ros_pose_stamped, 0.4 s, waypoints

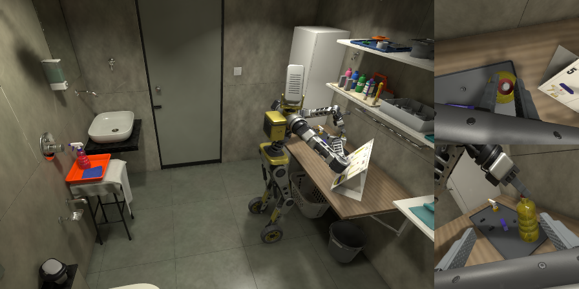R 407 -105 1055, 57 79 -23, 81 -59 0, 100. L 561 12 1023, 48 -23 -85, -44 -90 0, 24. Base. Camera -812 -1464 2003, 17 82 -54, 98 -21 0
right_pose: {position: {x: 0.4067, y: -0.1046, z: 1.0555}, orientation: {x: -0.698, y: -0.356, z: -0.553, w: 0.283}}
right_gripper: {position: 0.0995}
left_pose: {position: {x: 0.5608, y: 0.0117, z: 1.0235}, orientation: {x: 0.936, y: -0.219, z: 0.270, w: 0.062}}
left_gripper: {position: 0.0240}
base: {forward: 0.0000, left: 0.0000, turn_left: 0.000}

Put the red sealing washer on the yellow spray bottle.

right_pose: {position: {x: 0.4068, y: -0.1045, z: 1.0554}, orientation: {x: -0.698, y: -0.356, z: -0.553, w: 0.283}}
left_pose: {position: {x: 0.5607, y: 0.0118, z: 1.0224}, orientation: {x: 0.936, y: -0.219, z: 0.270, w: 0.062}}
left_gripper: {position: 0.0351}
